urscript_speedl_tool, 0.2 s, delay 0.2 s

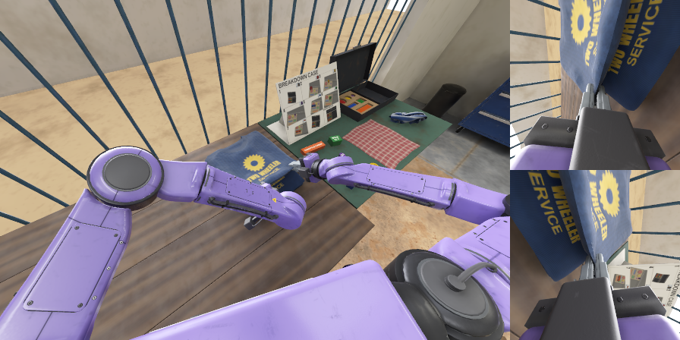R 156 539 442, -46 64 62, -38 -77 51, 7. L -11 539 318, -46 64 62, 38 77 -52, 8. Base. Head -15 52. Camera 637, 0 79 62, 100 0 0

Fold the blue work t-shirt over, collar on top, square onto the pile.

speedl(in_tool([0.004, -0.079, -0.018, 0.00, 0.00, 0.00]), a=5) # right
rq_move(238) # right
speedl(in_tool([-0.001, 0.077, -0.015, 0.00, 0.00, 0.00]), a=5) # left
rq_move(233) # left
set_base([0.000, 0.000, 0.00])
set_head([0.00, 0.00])
